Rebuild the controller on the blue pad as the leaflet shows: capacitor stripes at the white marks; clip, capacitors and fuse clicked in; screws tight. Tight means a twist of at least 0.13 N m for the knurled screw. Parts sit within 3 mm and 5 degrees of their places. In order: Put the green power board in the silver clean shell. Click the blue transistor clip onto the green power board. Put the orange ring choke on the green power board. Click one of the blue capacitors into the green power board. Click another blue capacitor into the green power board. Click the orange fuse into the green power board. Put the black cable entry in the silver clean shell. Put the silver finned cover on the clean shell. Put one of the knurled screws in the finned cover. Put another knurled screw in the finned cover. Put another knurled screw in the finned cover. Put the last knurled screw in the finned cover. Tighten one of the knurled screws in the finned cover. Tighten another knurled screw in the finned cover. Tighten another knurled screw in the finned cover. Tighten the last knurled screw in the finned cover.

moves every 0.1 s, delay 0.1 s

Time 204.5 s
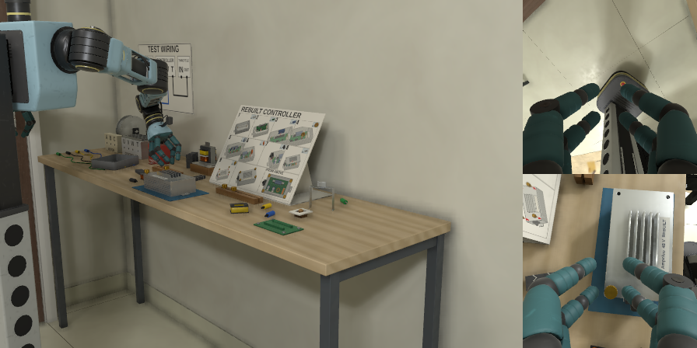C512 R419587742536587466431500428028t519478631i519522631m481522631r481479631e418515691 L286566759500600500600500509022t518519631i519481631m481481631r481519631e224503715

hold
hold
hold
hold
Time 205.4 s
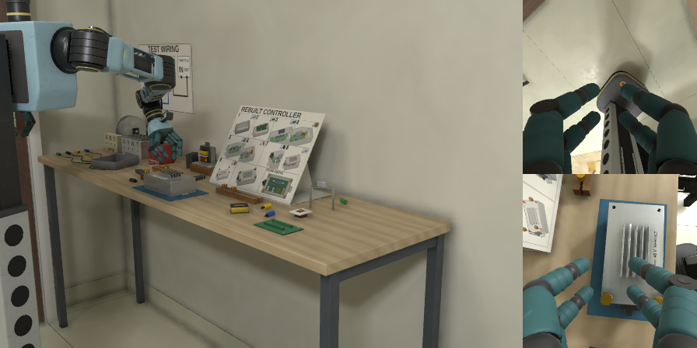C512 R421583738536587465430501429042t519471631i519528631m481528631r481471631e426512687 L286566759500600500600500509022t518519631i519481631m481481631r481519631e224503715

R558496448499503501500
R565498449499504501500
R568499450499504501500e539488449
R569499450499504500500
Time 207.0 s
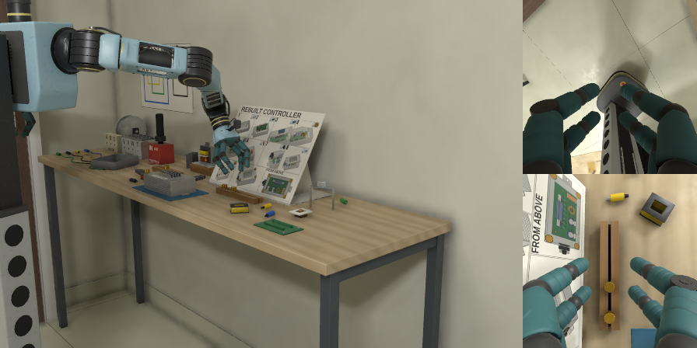C512 R478586700532587462423500436044t519470631i519530631m481530631r481470631e454507652 L286566759500600500600500509022t518519631i519481631m481481631r481519631e224503715

hold
hold
R499499500
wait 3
R500503499t500505500i500495500m500495500r500504500
R500508499
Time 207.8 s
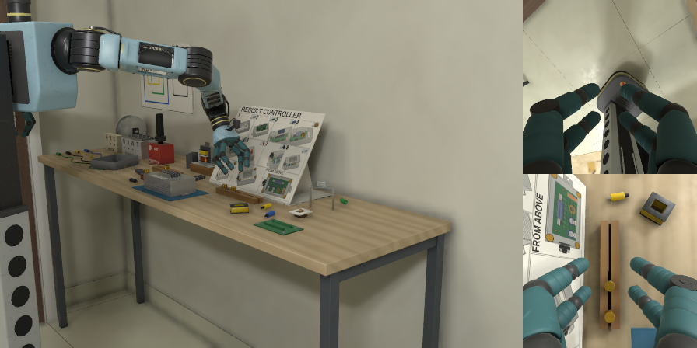C512 R478586701532587462423500436044t519470631i519530631m481530631r481470631e454507652 L286566759500600500600500509022t518519631i519481631m481481631r481519631e224503715

R500515498t500505500i500495500r500504500
R500520499t500505500i500495500m500496500r500504500
R500523499m500496500r500504500
R500524499t500501500i500499500m500499500r500501500
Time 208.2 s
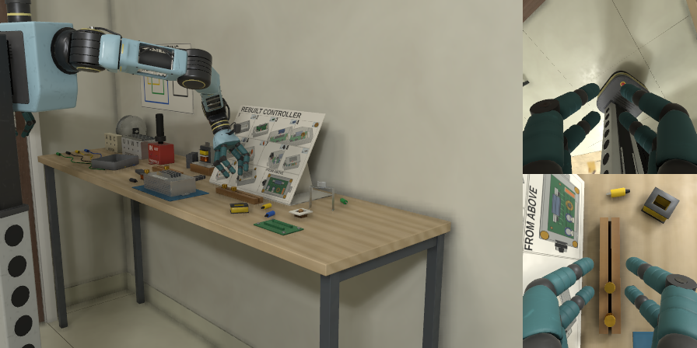C512 R478589701532587462423500436034t519475631i519525631m481525631r481473631e453509653 L286566759500600500600500509022t518519631i519481631m481481631r481519631e224503715

R500521499t500505498i500491497m500492498r500508498
R499518499t500501500i500499500m500499500r500502500
R499513498t500499500
R499508499t500498501i500503501r500499501e498501505
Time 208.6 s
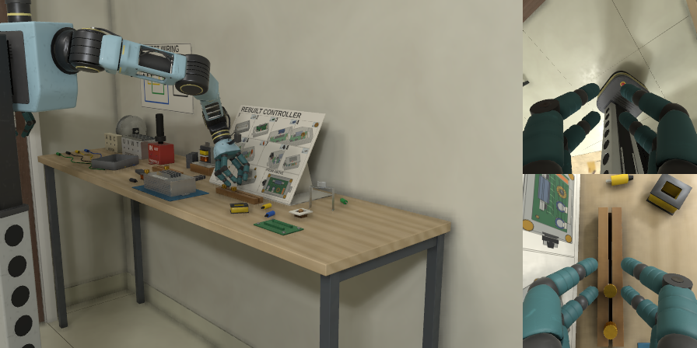C512 R478597701532587461423500436024t519480630i519520630m481520630r481478630e452513655 L286566759500600500600500509022t518519631i519481631m481481631r481519631e224503715

R500504499
hold
hold
hold
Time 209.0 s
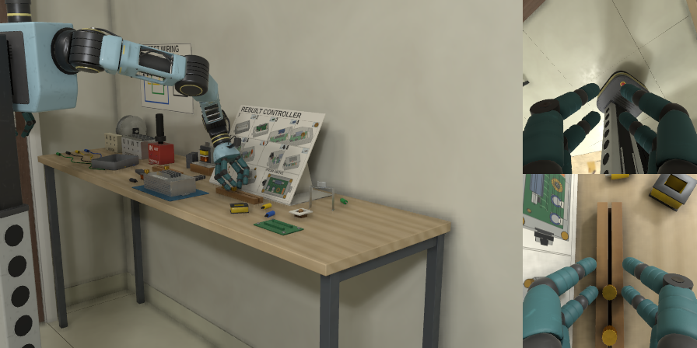C512 R478600701532587462423500436027t519478631i519521631m481521631r481478631e451513656 L286566759500600500600500509022t518519631i519481631m481481631r481519631e224503715

Rm500492500r500508500
Rm500483494r500517494
Rm500483494r500517494
Rm500483493r500517493
Rm500483492r500517492
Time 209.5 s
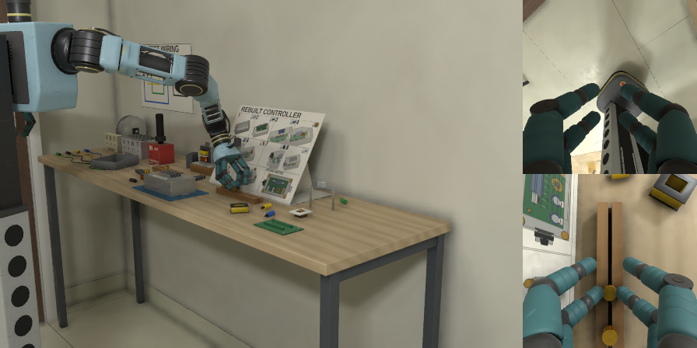C512 R478600701532587462423500436027t519478631i519521631m481514629r481485630e451513656 L286566759500600500600500509022t518519631i519481631m481481631r481519631e224503715

hold
hold
Rr500516493
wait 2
R500498499
R500496499
R500491499
R499486499
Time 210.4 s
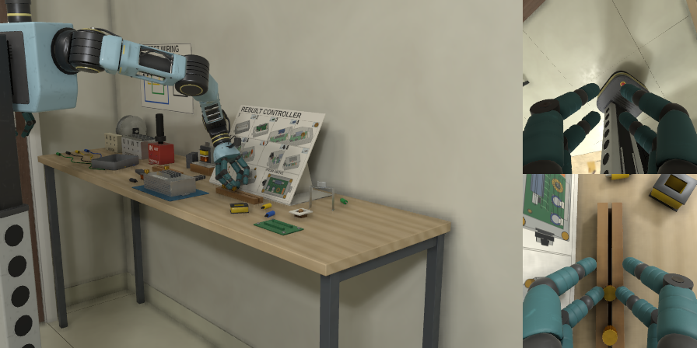C512 R478600701532587462423500436027t519478631i519521631m481514629r481486629e451513656 L286566759500600500600500509022t518519631i519481631m481481631r481519631e224503715

R500479499
R500475499
R500476499
R500480499
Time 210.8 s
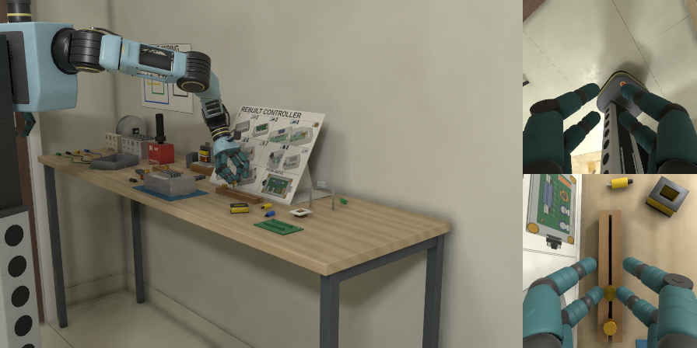C512 R478594701532587462423500436027t519478631i519521631m481514629r481485629e453510654 L286566759500600500600500509022t518519631i519481631m481481631r481519631e224503715

R500487499
hold
hold
hold
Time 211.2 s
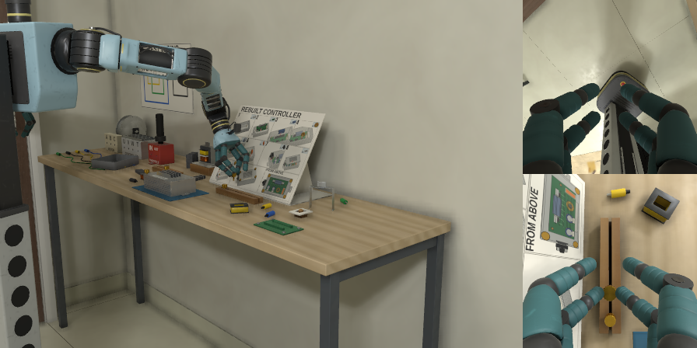C512 R478589700532587462423500436027t519478631i519521631m481514629r481485629e454508653 L286566759500600500600500509022t518519631i519481631m481481631r481519631e224503715

R499499499
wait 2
R495495495500496501500
R488490491501492502500
R474484487502484503500
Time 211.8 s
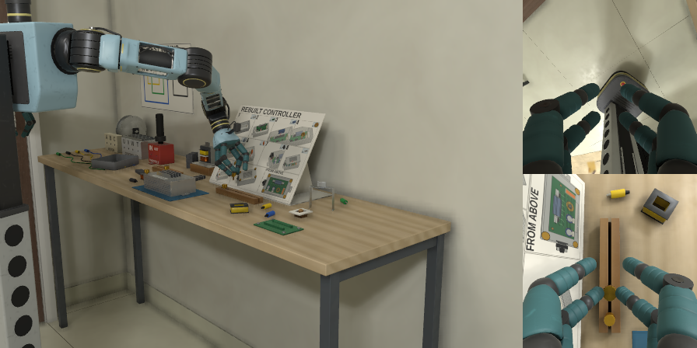C512 R478589700532587462424500436027t519478631i519521631m481514629r481485629e454508652 L286566759500600500600500509022t518519631i519481631m481481631r481519631e224503715

R460482485503476504500
R446484488503469504500
R435489493502464503500
R428494498501461502500e501495496
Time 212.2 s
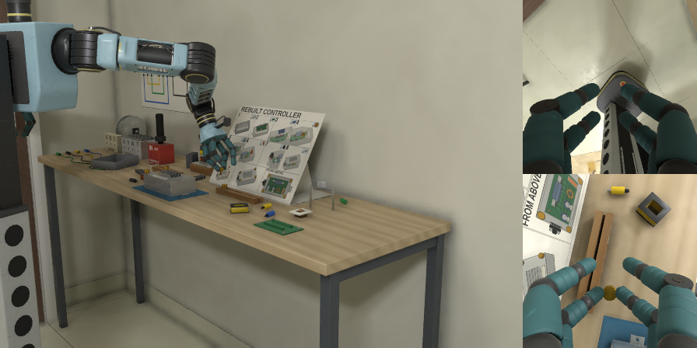C512 R467583697537589473442500419027t519478631i519521631m481514629r481485629e457504642 L286566759500600500600500509022t518519631i519481631m481481631r481519631e224503715

R426498502500459500500
R429501506500460498500
R437505510500462497500
R452509513500468497500
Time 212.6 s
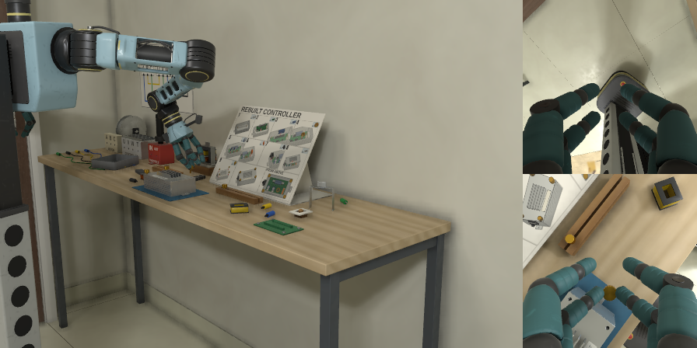C512 R444582698546589493484501401027t519478631i519522631m481514629r481485629e457503642 L286566759500600500600500509022t518519631i519481631m481481631r481519631e224503715

R468513515499475497500
R483513511499485498500
R492511506500492499500
R497507502
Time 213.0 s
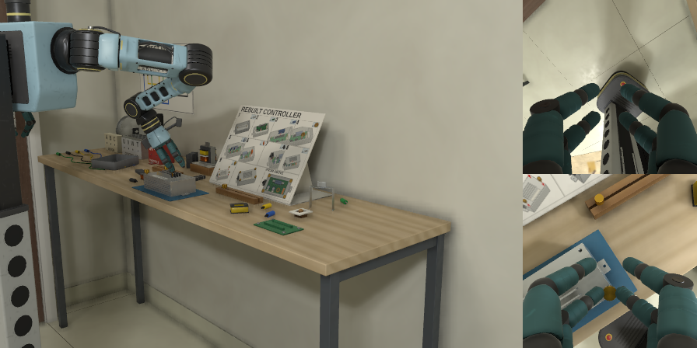C512 R431585703549587507515500401027t519478631i519522631m481514629r481485629e455506651 L286566759500600500600500509022t518519631i519481631m481481631r481519631e224503715

hold
hold
hold
R500500498
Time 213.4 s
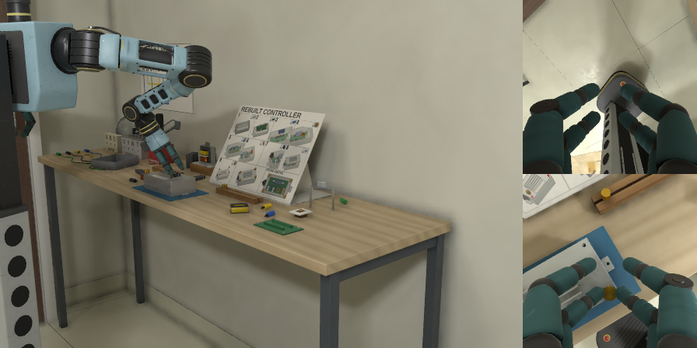C512 R430587704549587509518500402027t519478631i519522631m481514629r481485629e454507652 L286566759500600500600500509022t518519631i519481631m481481631r481519631e224503715

R500501498
R500502498500499500500
R500503498
R500504498
R500505499
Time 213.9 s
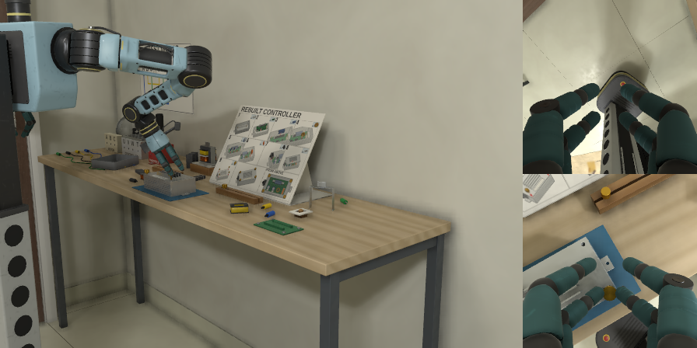C512 R430588704549587509519500402027t519478631i519522631m481514629r481485629e454507652 L286566759500600500600500509022t518519631i519481631m481481631r481519631e224503715

R500506499
R500506499
R500506499
R500505499
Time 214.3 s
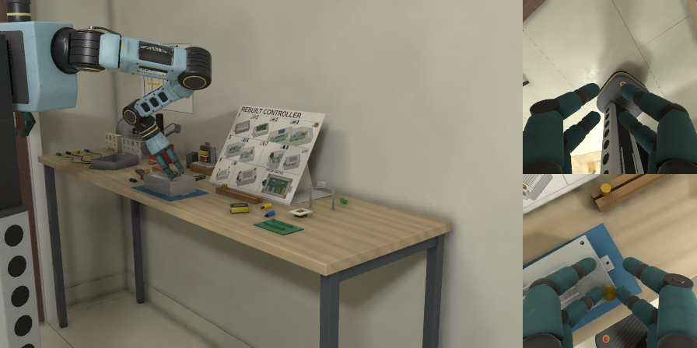C512 R430590704549587509519500402027t519478631i519522631m481514629r481485629e454508652 L286566759500600500600500509022t518519631i519481631m481481631r481519631e224503715

hold
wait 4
R501500498
hold
hold
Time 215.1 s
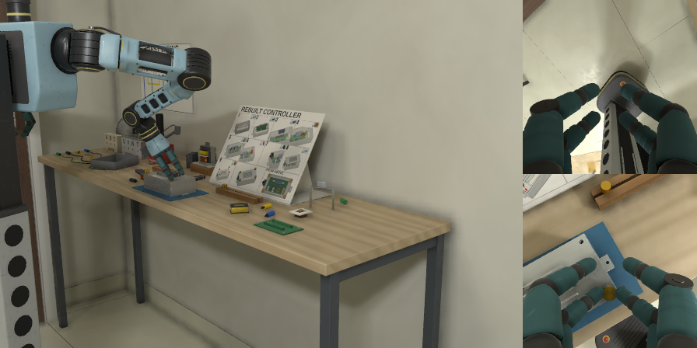C512 R430591704549587509519500402027t519478631i519522631m481514629r481485629e454509653 L286566759500600500600500509022t518519631i519481631m481481631r481519631e224503715

R501500497500512499500
R501500496500526500500
R500500495500545500500
R500500494500560500500
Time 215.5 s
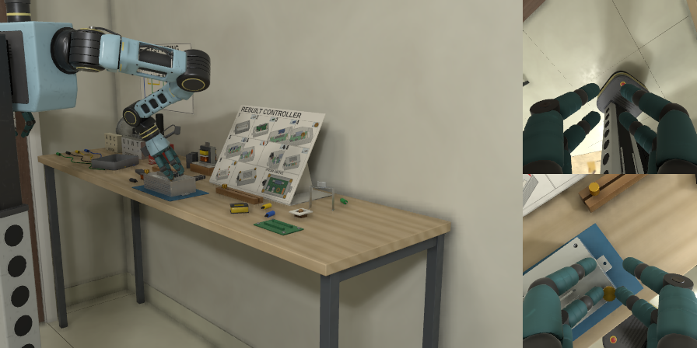C512 R430591703550587504507500400027t519478631i519522631m481513629r481485629e453510654 L286566759500600500600500509022t518519631i519481631m481481631r481519631e224503715

R499500494500570500500
R498500494499574500500e489514514
R497500495499575500500
R496500496499575500500
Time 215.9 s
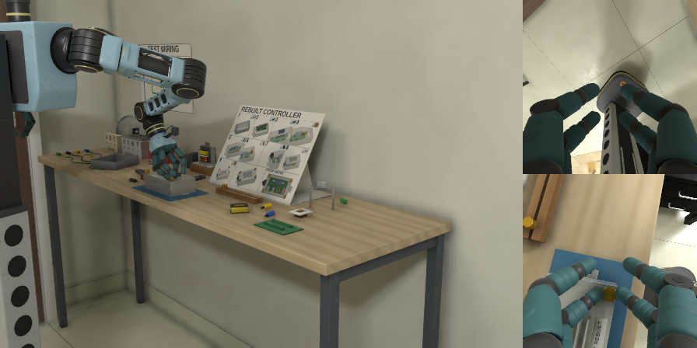C512 R429591701535587465430500428027t519478631i519522631m481514629r481486629e449516659 L286566759500600500600500509022t518519631i519481631m481481631r481519631e224503715

R495500497499576499500
R495500498500576500500
R496500499500576500500
R496500500500576500500e510504470
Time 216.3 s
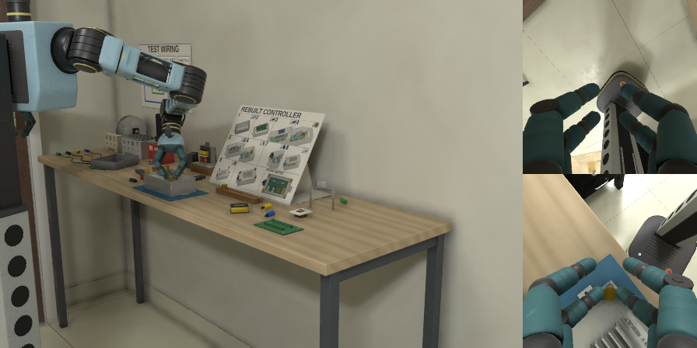C512 R426591700496587450400500507027t519478631i519522631m481514629r481486629e448519658 L286566759500600500600500509022t518519631i519481631m481481631r481519631e224503715

R497500501499576500500e512501463
R498500502499576500500
R499501503500576500500
R500501504500577500500
